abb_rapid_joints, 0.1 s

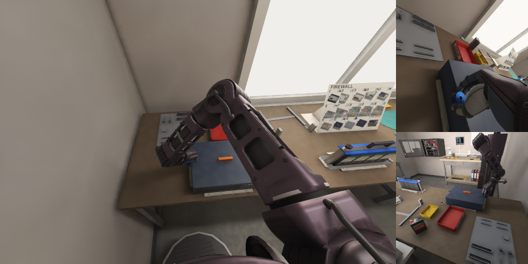R joints 96 0 -139 98 72 -75 160, 459 -41 102, 0 0 -100, 58 -82 0, 26, tips 13 20 104, 21 58 105, 5 59 105, -8 34 48, -18 34 43. Torso joints 773. Base. Head -12 48. Camera 129 -16 672, 65 -14 -74, -21 -98 0
MoveAbsJ [96.4,0.0,-138.5,98.2,72.1,-75.2,160.0], vmax, fine, tool0;
g_MoveTo 26.1;
Set_thumb [12.8,19.9,104.5];
Set_index [20.5,58.5,105.4];
Set_middle [5.4,58.8,105.2];
Set_ring [-7.7,34.1,48.1];
Set_little [-18.4,34.3,42.8];
Set_torso [772.7];
Set_base [0.0,0.0,0.0];
Set_head [-12.1,47.9];

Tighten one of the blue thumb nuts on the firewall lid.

MoveAbsJ [95.3,8.9,-136.8,109.2,48.9,-73.3,145.3], vmax, fine, tool0;
g_MoveTo 27.4;
Set_thumb [12.8,18.9,104.5];
Set_index [20.4,58.5,105.3];
Set_middle [5.4,59.3,105.2];
Set_ring [-7.7,34.1,50.1];
Set_little [-18.4,33.3,44.8];
Set_torso [769.7];
Set_base [-0.1,0.0,0.0];
